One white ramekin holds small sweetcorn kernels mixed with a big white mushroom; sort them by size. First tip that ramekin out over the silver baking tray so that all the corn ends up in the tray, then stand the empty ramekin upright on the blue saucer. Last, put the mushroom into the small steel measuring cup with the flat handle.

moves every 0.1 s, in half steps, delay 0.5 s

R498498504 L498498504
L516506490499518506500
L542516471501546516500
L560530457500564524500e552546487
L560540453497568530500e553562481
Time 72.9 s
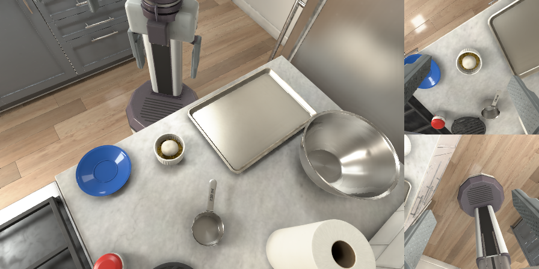C562 R435576362500600500401500517104e391502403 L487593337500600500599500484104e527508383

L551552458494568532500e549574476
R498500504 L540558461491566533500e538578476
L530566465486566535500e528586473
L522574468483564536500e515590472
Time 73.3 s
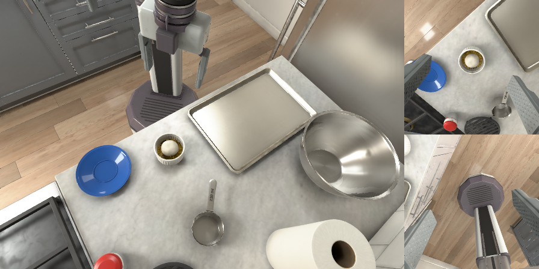C562 R435576362500600500401500517104e391502403 L492595333493600501593507463104e531509383

L518582471479560539500e505590471
L514588471476558542500
L507592475474552541500
L499596478472548540500
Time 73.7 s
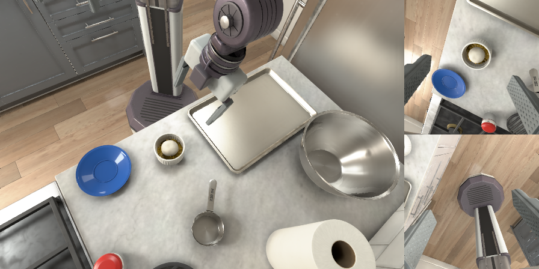C562 R436576362500600500401500516104e391502403 L503606323471595506562524425104e542523380

L493590481472542540500
L491584487473536538500
L490568493477528531500
L493540501e467588500
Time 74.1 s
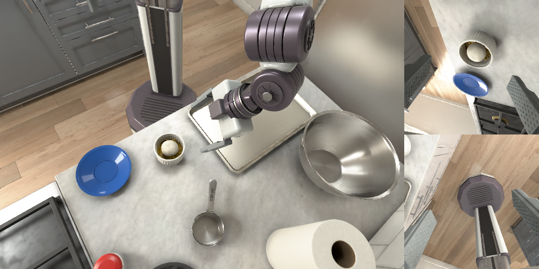C562 R435576362500600500401500517104e390502403 L506621317451586510523524406104e544541374

L493512506495506506500e484540501
Le494512499
hold
hold
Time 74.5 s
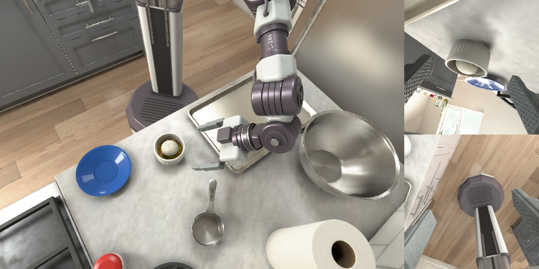C562 R435576362500600500401500516104e390502403 L507640312432572514488507401104e538564370

L468508512500498500500
L429524520501498498500
L408532526
L413532525
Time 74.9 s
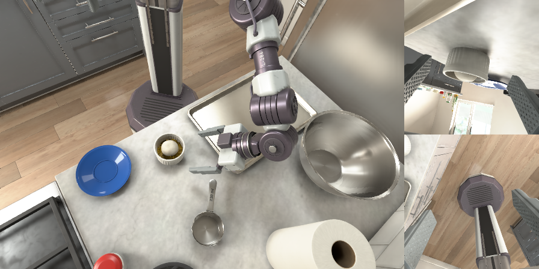C562 R435576362500600500401500516104e390502403 L506646311427567515480500402104e535575370

L436526519
L460516514
L481508509
L493500506
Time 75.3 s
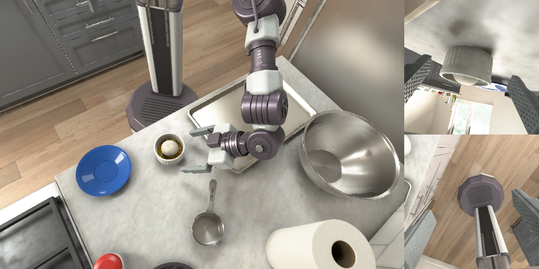C562 R436576362500600500401500517104e390502403 L497650313427567514481500402104e536573370

hold
L498496504498500499460
L498496504498500499460
L498496504500500500460
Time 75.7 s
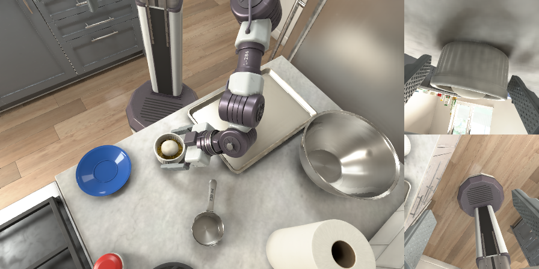C562 R435576362500600500401500516104e390502403 L485655316428567515481501402104e535574370

L497498505500500500460
L497498505500500500490
L497498505500500500490
L497498505500500500490
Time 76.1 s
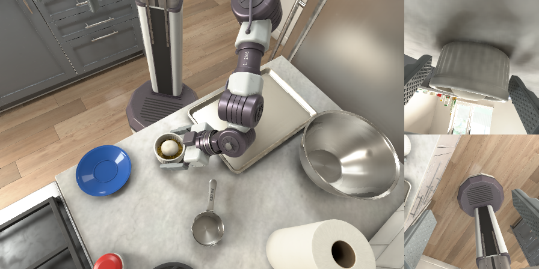C562 R435576362500600500401500516104e390502403 L485655316428568514481500402100e535574370

hold
hold
hold
hold
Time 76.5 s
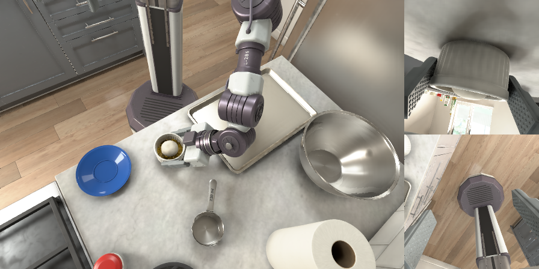C562 R435576362500600500401500517104e390502403 L485655316428567514481500402088e535574370

hold
L502458505
L512420508500498500500
L541412511496492498500
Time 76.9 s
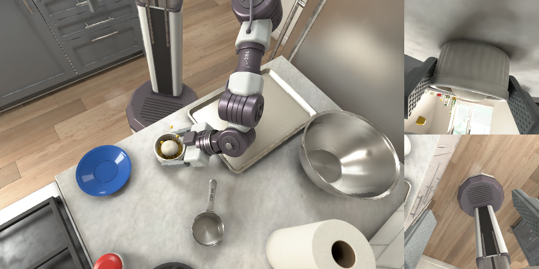C562 R435576362500600500401500516104e390502403 L485655316427567514481500402088e535574370

L573432519494488495500
L594448522492484489500
L599458520489484486500
L601468521486484482500
